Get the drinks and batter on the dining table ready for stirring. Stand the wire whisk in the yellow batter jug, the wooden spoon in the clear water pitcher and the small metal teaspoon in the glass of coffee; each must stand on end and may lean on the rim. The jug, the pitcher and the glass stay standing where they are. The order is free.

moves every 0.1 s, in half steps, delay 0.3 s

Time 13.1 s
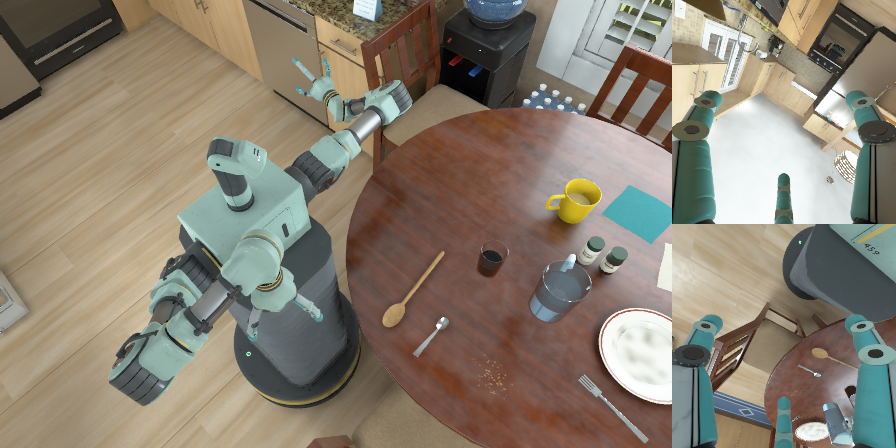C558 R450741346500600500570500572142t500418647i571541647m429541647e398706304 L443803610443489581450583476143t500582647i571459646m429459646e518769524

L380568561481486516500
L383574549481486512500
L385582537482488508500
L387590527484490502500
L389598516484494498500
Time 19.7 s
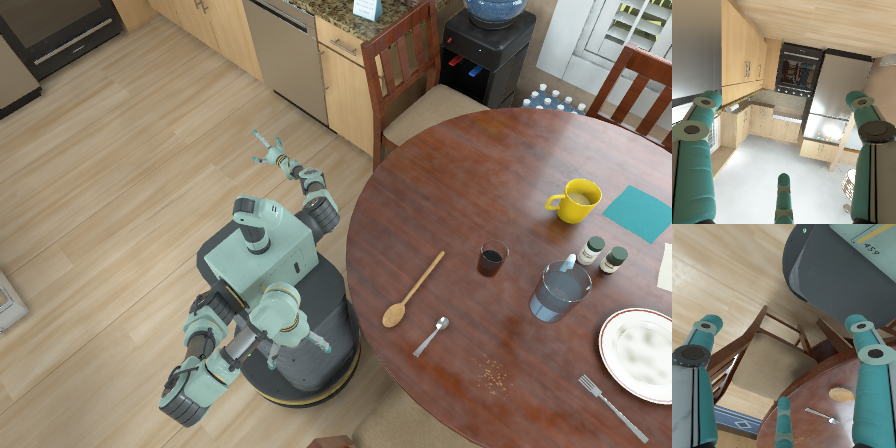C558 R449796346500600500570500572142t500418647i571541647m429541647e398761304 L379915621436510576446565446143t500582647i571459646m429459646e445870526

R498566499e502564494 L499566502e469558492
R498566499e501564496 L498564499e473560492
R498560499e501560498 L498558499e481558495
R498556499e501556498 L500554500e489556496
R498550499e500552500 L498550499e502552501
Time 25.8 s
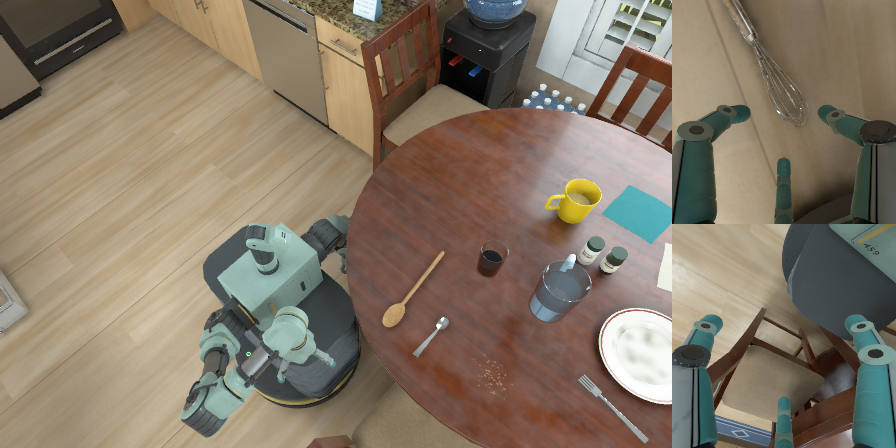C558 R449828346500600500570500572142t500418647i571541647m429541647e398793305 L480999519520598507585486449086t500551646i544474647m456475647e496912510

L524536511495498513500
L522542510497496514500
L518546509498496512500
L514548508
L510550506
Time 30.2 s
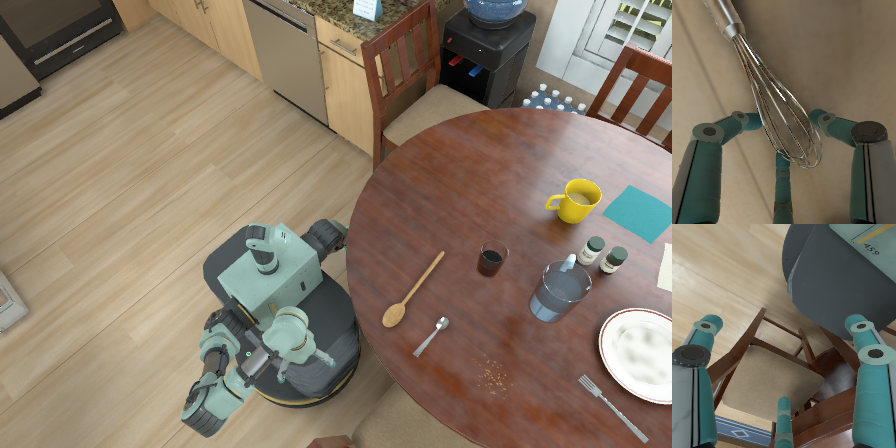C558 R449828346500600500570500572142t500418647i571541647m429541647e398793305 L485999522511599505587493451058t500541647i529482646m471482645e482925499

L482484491500558500500
L478484490500564500500
L477486487500566500500
L475490486500566500500
L475492486498566499500
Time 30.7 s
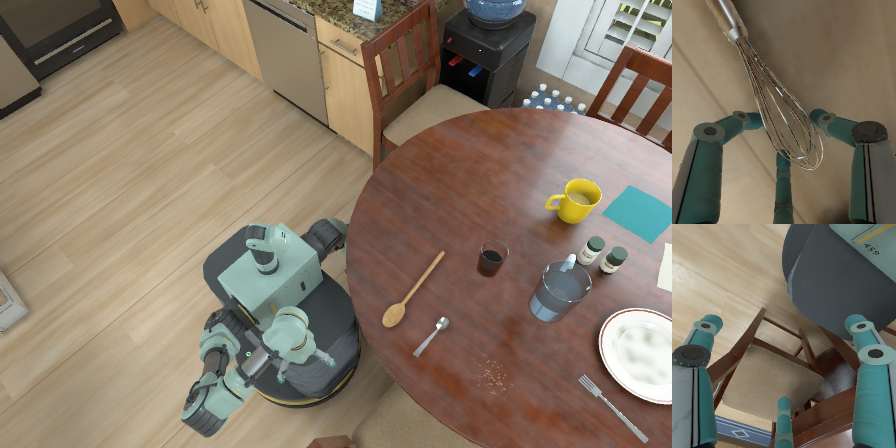C558 R449828346500600500570500572142t500418647i571541647m429541647e398793305 L482999520511599501569493428057t500541647i529483646m471482645e485922502

L475494486498568499500
L473496486500568500500
L473498486501568498500
L473500486501566498500
L473502486500566500500e498512484
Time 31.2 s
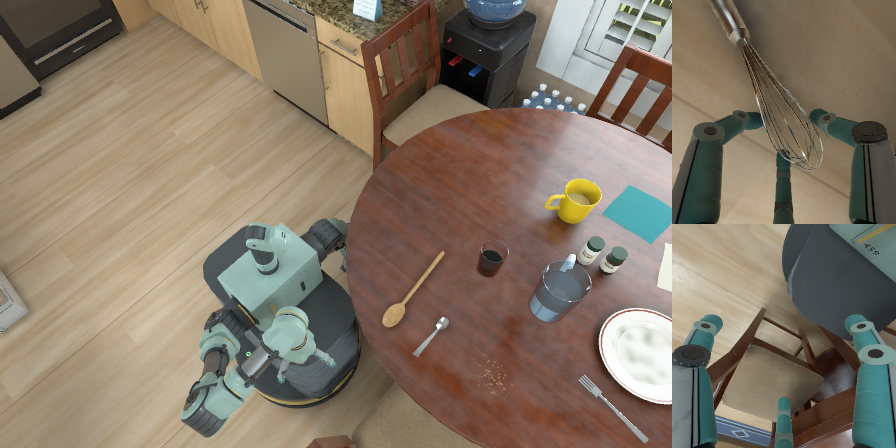C558 R449828346500600500570500572142t500418647i571541647m429541647e398793305 L477999517510599496528493404057t500541647i529483646m471482645e486922503

L475504486500566500500e496514481
L477506487500566500500e494514481
L479508488500566500500i497511498m504513498e490514481
L479510488500564500500e488514481
L483510489500558500500
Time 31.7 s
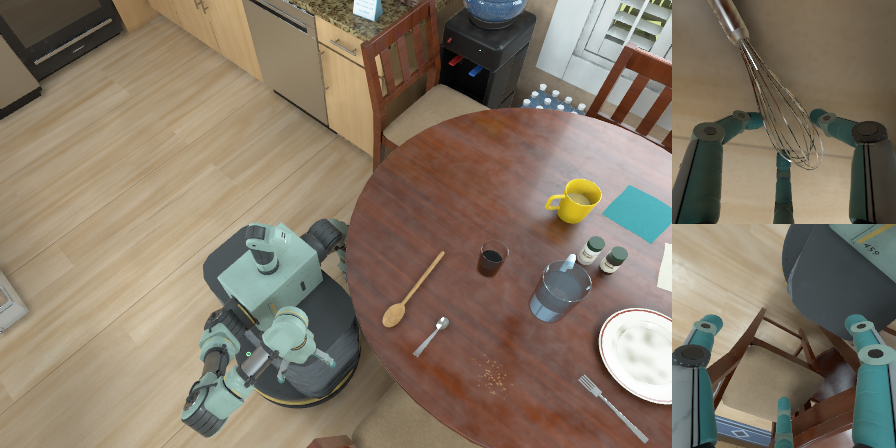C558 R449828346500600500570500572142t500418647i571541647m429541647e398793305 L472999514507599492481493402057t500542647i529483645m471482645e485924500

L485512490500546500500
L486514492500532500500
L490516494500520500500
L491512496
L494508498
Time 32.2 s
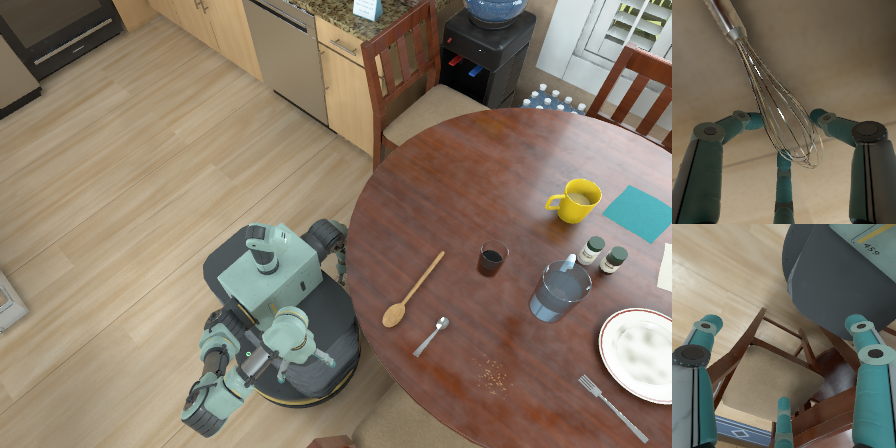C558 R449828346500600500570500572142t500418647i571541647m429541647e398793304 L468999512504599489444493417058t500542647i529483645m470483646e482927496

L496504499
hold
hold
Lt500481495i499512499m507512496
hold
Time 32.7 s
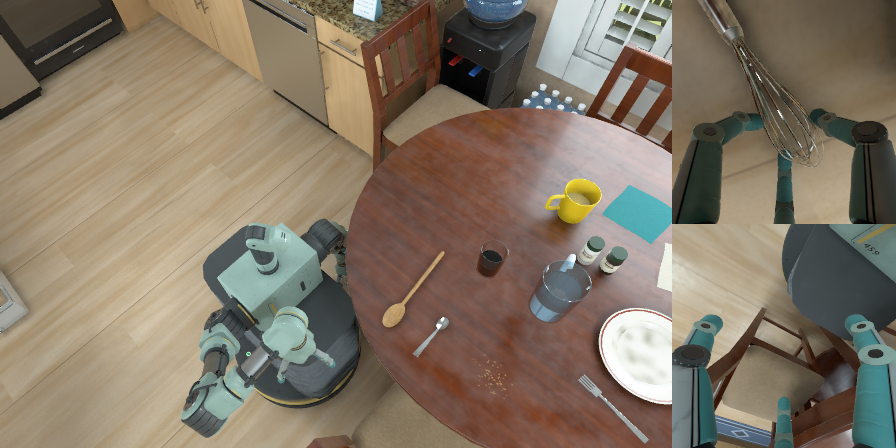C558 R449828346500600500570500572142t500418647i571541647m429541647e398793304 L467999511504599489439493421058t500542647i528483645m469483647e478929495

L500498500500500500500
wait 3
Lt500484496i498509499m507508497
Lt500493499i500504500m502504499
Lt500501500i501500500m499500500
Lt500502500i502499500m498500500
Lt500503500i503499500m497499500
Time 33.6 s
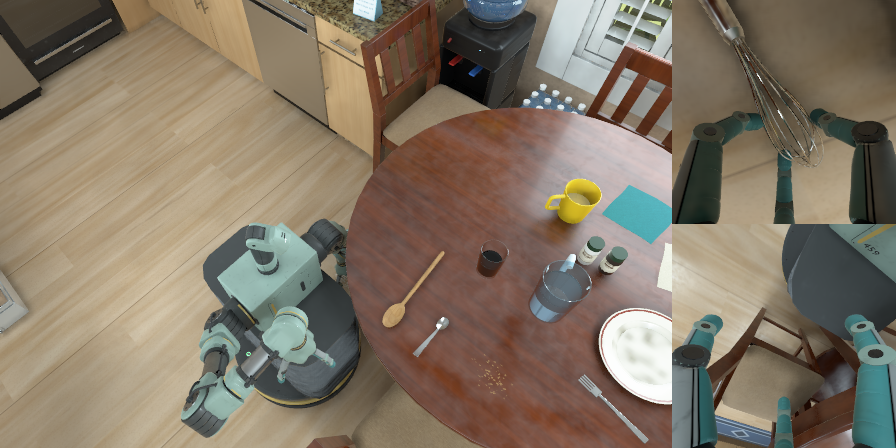C558 R449828346500600500570500572142t500418647i571541647m429541647e398793304 L467999511504599488440493421058t500542647i528482645m469483647e478929495

Lt500503500i504498500m496498500
Lt500510500i513493501m488493500
Lt500512500i515492501m486492500
Lt500507500i513494501m489493500
Lt500501500
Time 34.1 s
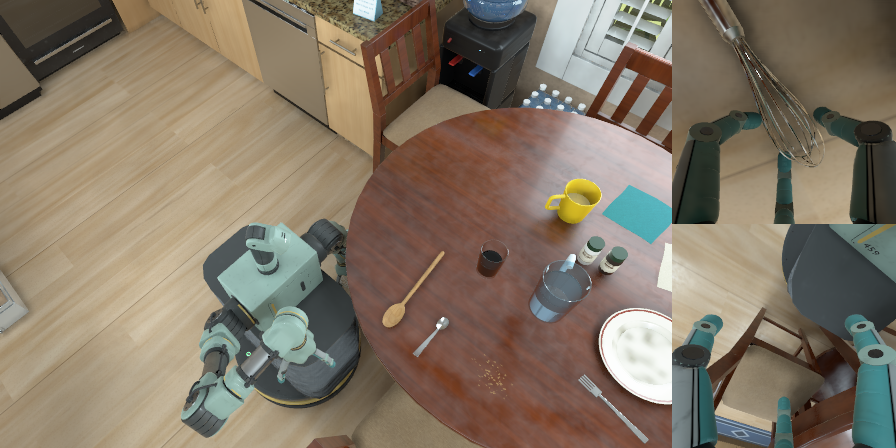C558 R449828346500600500570500572142t500418647i571541647m429541647e398793304 L467999511504599489439493421071t500548647i534479646m464480647e479929495

hold
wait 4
L502498501501502503500
hold
hold
L500498500500500500500
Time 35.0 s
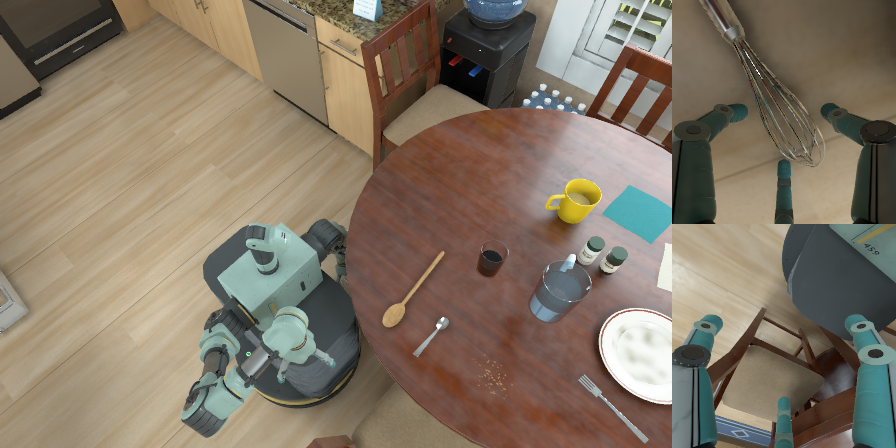C558 R449828346500600500570500572142t500418647i571541647m429541647e398793304 L467999511503599489439493421092t500554647i546473647m453473647e479929495

hold
hold
L498490499
L498480499
L498462499
L501448498
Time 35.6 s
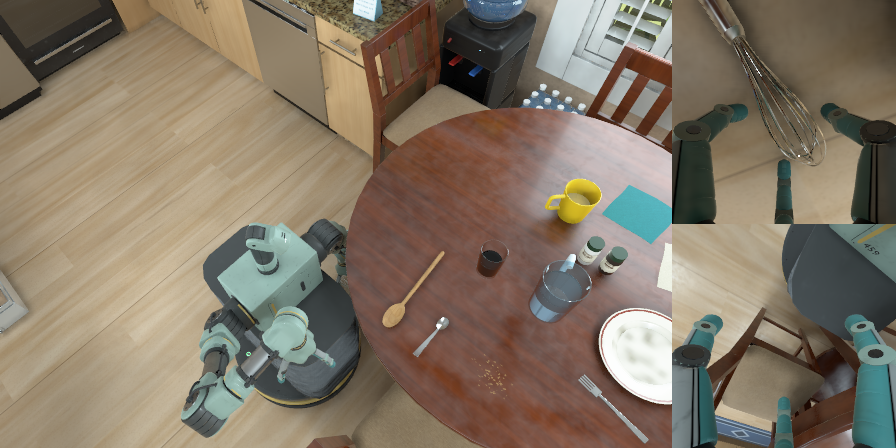C558 R449828346500600500570500572142t500418647i571541647m429541647e398793304 L467999511502599489439493421092t500554647i546473647m453473647e480928495

L504438495
L507436492
L508444490
L511456489
L507472492
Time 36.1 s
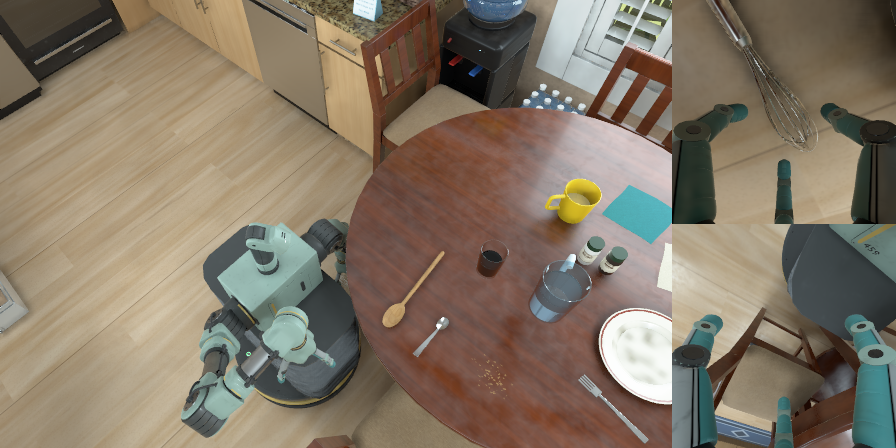C558 R449828346500600500570500572142t500418647i571541647m429541647e398793304 L467999511503599489439493421092t500554647i546473647m453473647e492920501

L504484495
hold
hold
hold
hold
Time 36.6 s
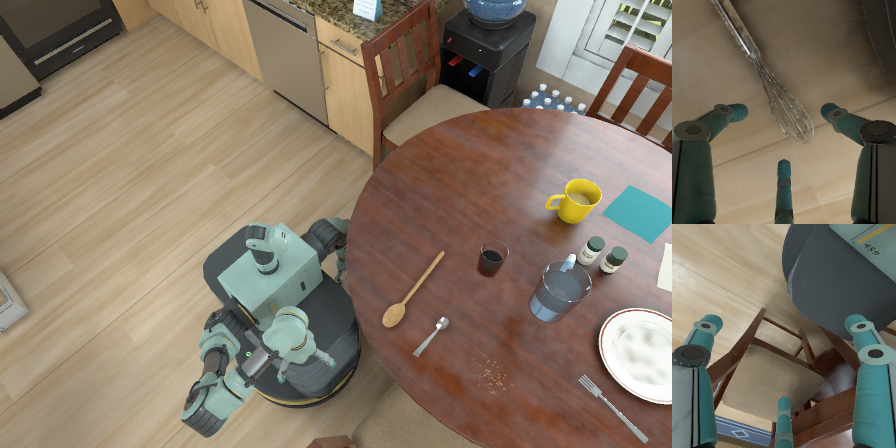C558 R449828346500600500570500572142t500418647i571541647m429541647e398793304 L469999509503599489439493421092t500554647i546473647m453473647e498916503

Lt500504501i504498501m496498501
Lt500512502i512493502m489493502
Lt500521501i520489501m481489501
Lt500520500i520488499m481489499
Lt500515498m487492498
Lt500508498
Li502499499
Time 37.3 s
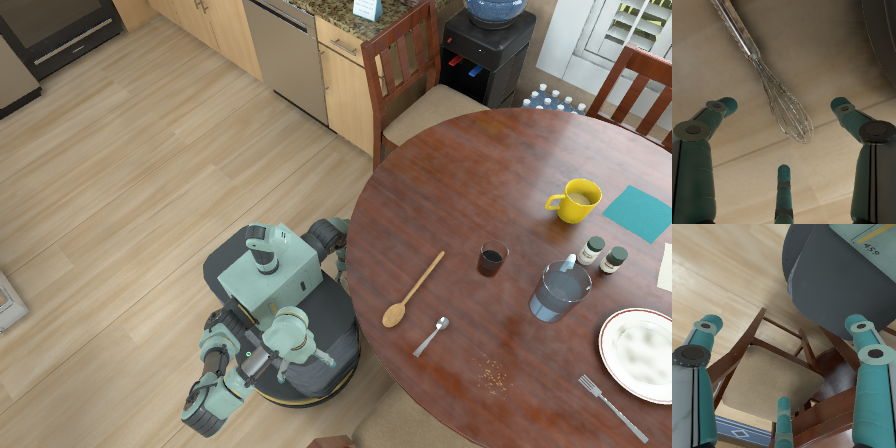C558 R449828346500600500570500572142t500418647i571541647m429541647e398793304 L469999509502599489439493421134t500575649i565463648m435463648e498916503

hold
Lt500494500i497502500m503502500
L505496498t500487500i490506500m510506500
L513494494t500488500i490506500
L525496486t500491499i491506499m508505499
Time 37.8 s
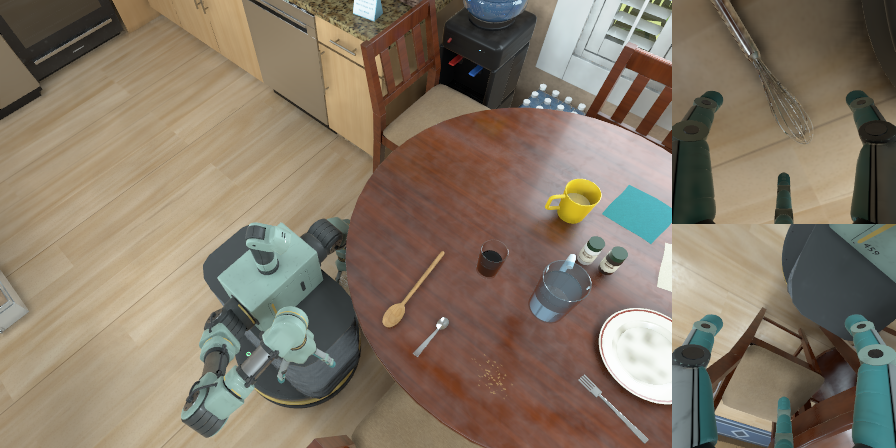C558 R449828346500600500570500572142t500418647i571541647m429541647e398793304 L469999509502599489439493421143t500581647i570460647m430459647e498916503

L532496478502500501500t500494499i491505499m508505499
L542498469504500501500t500495500i490506500m509505500
L548500465504498501500t500495500i489506500m510506500
L551502462506498502500t500494500i489506500m510506500
L554504461506496500500t500492500i489506500m510506500
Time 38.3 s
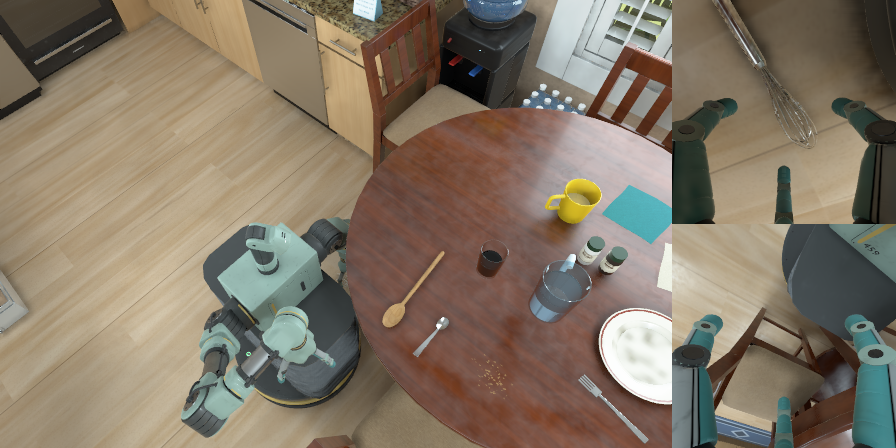C558 R449828346500600500570500572142t500418647i571541647m429541647e398793304 L474999506502599490439493421111t500565646i554469646m445468647e502915502

L554504459506496500500t500492500i489506498m510506500
L554506459506496500500t500491500i489506494m510506496
L554510461506498502500t500492500i490506490m510506492
L554512461506498502500t500491500i489507488m511506488
L551518462508496501500t500488495i496502494m510506489
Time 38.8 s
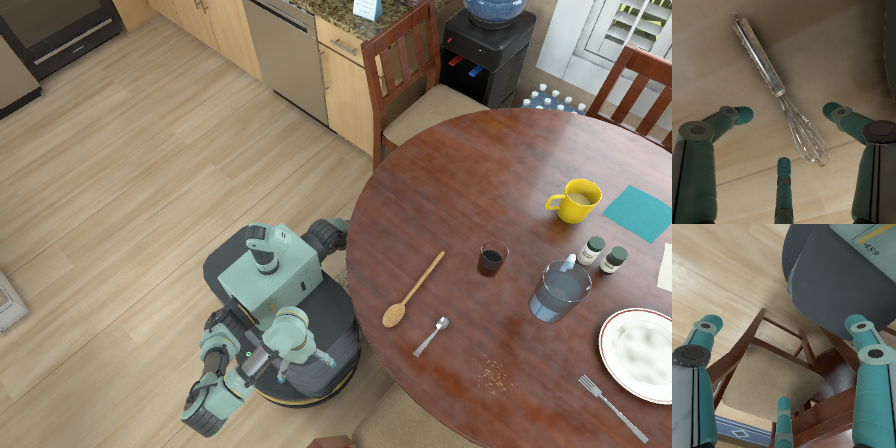C558 R449828346500600500570500572142t500418647i571541647m429541647e398793304 L484999498502600494441496419079t500554646i537478644m460477646e509913496

L549522461508496501500t500488492i497502496m504502494
L543526467t500489489i498501498m503502497
L536526473504498500500t500489492
L527524480t500489498i491505495m510505495
L520520486t500501501i499501500m501500500
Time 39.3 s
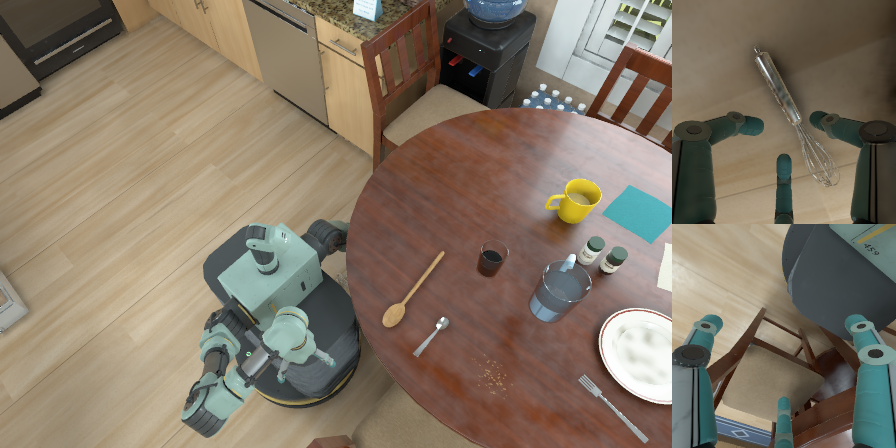C558 R449828346500600500570500572142t500418647i571541647m429541647e398793305 L495999491500600499443499418051t500537639i527484633m473484633e513915488

L512516492502500501500t500501498
L506512496t500501496m496498502
Lt500498498i497502499m503502499
Lt500493498i489506494m511507494
Lt500501500i499500500m501501500
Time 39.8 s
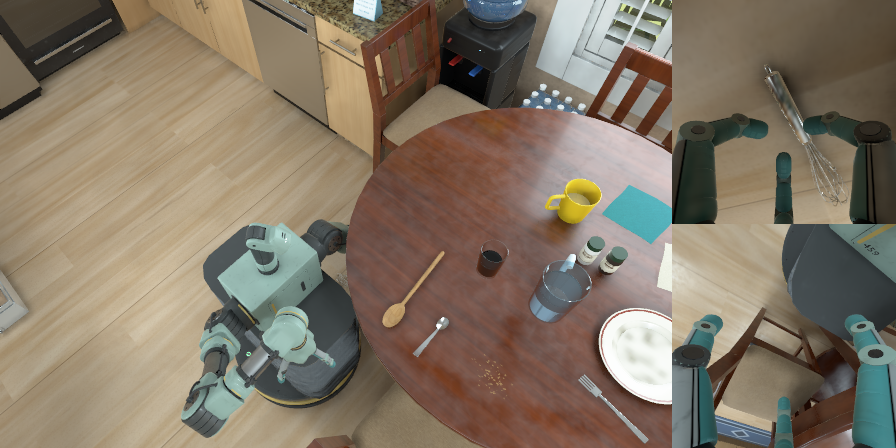C558 R449828346500600500570500572142t500418647i571541647m429541647e398793305 L499999488500600500443500418043t500531634i525486632m475485632e512918483

Lt500501500i505497502m496498502
hold
hold
L499504497t500501500i503498501m497498501
L497510497500502500500i502499500
